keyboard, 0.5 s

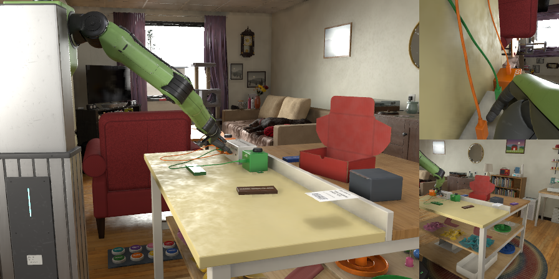R 77 336 1688, 72 65 24, -35 4 94, 19, tips 16 24 124, 15 71 126, 6 44 72, -10 40 65. Base. Camera 387, 0 17 99, 100 1 0

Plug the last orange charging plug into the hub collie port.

> a34 r50 w4 k3 q2 z13 thumb -1 -10 1 index 0 8 0 middle 0 0 1
